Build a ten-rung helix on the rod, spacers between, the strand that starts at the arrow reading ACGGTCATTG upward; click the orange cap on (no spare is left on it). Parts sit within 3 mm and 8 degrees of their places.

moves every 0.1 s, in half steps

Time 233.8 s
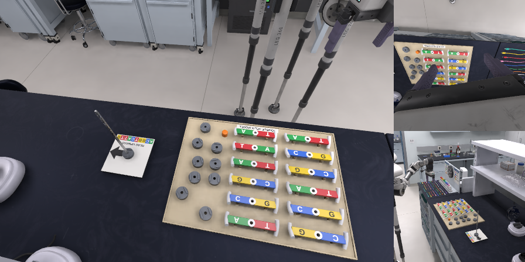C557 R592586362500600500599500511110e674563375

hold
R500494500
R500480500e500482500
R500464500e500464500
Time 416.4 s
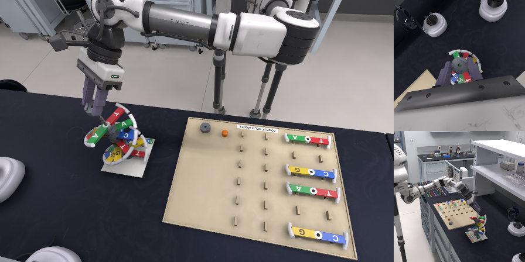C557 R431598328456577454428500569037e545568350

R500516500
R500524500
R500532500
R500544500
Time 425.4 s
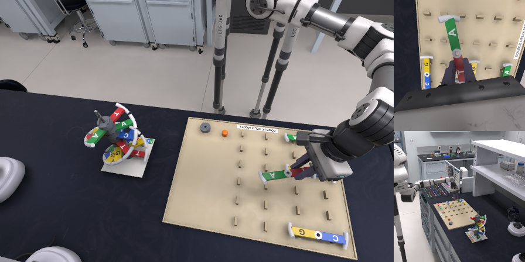C557 R561638302470595496488500599019e623597381

R399460531501462503500
R400460529502462501500
R401460529502464501500
R399460531499464502500
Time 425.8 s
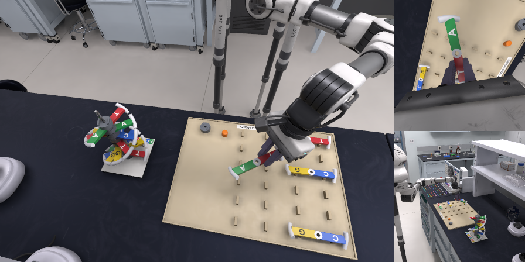C557 R540629308472595488461500592019e618590375

R399460531499462502500
R399460531502462501500
R401460529502464501500
R401460529500464500500e433456456
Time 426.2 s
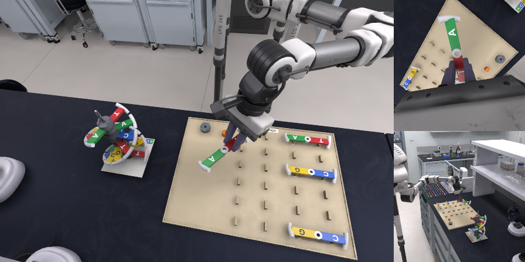C557 R515619315477595480435500576019e607580366

R401458529499464502500
R401460531499464502500
R401460531500462500500
R401460531500462500500
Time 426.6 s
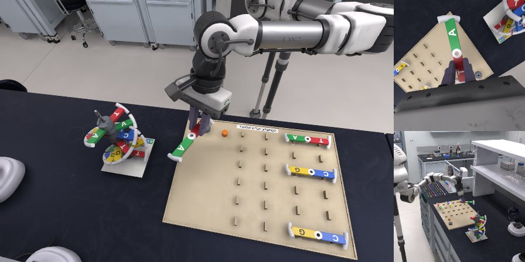C557 R496611320482595475419500558019e589569357

R403460532500464500500
R403460532499464502500
R401460531499464502500
R401462531500462500500
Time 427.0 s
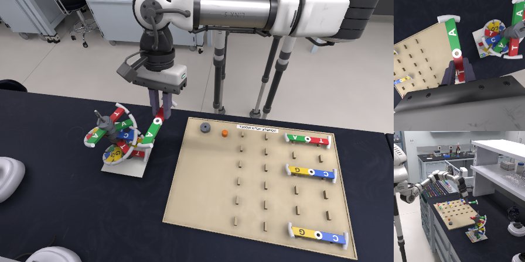C557 R475603326490595471406500533019e566558353

R399466531500462500500e377472503
R399472531499464502500
R404482528499466502500
R411492527500470500500
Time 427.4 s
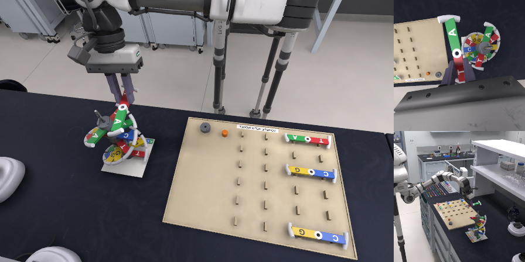C557 R450596333499595469400500503019e540553355

R428502520500476500500
R448506513499484502500
R470506506499490502500
R483504504500494500500
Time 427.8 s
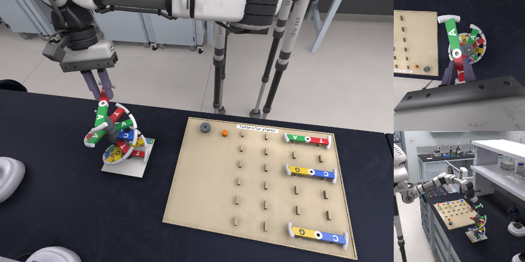C557 R439596336503595469401500490019e525553359

R490502503
R493500502
hold
R500500500
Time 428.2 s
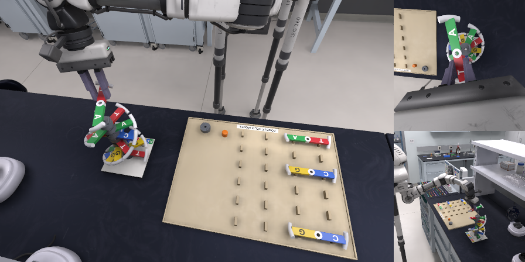C557 R437597337504595469401500488019e523554359

hold
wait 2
R494500498500498500500
R488500498
R481504495
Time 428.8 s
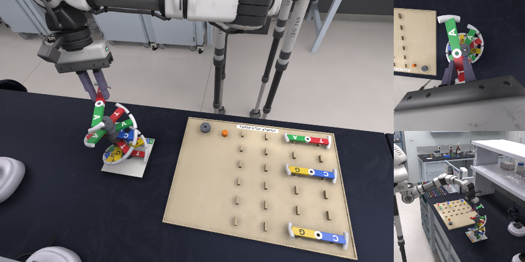C557 R436597336504595469401500487019e522554360

R479506494
R481506495
R487504495
R494506498
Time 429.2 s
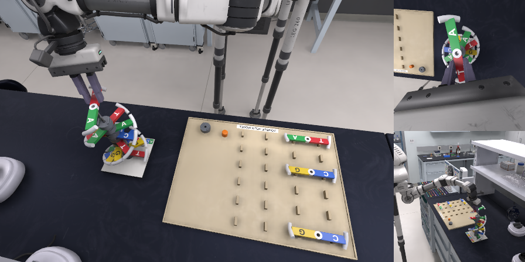C557 R432598335504595470401500487019e518555361

R498508499
R500512500
R500518500
R500528500
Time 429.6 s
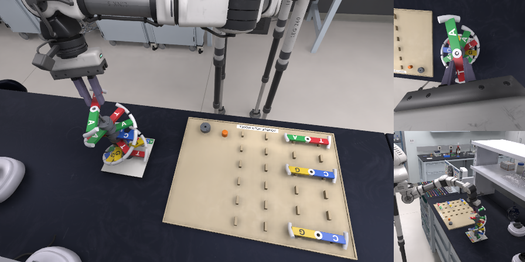C557 R432601335504595469401500487019e518556360

R500538500
R500546500
R500544500
R500534500
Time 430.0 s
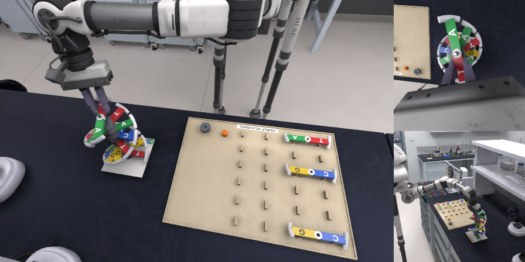C557 R431610335504595469401500487019e519560359

R500522500
hold
hold
hold
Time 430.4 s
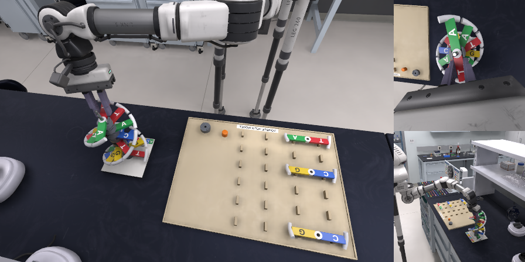C557 R432612335504595469401500487019e519561358

R500504500
R500502500502500501513
hold
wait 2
R500500500
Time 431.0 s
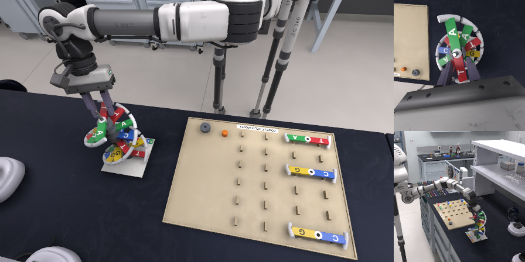C557 R432612335504595469401500487032e519561358

hold
R499496502
R498486506
R498474512
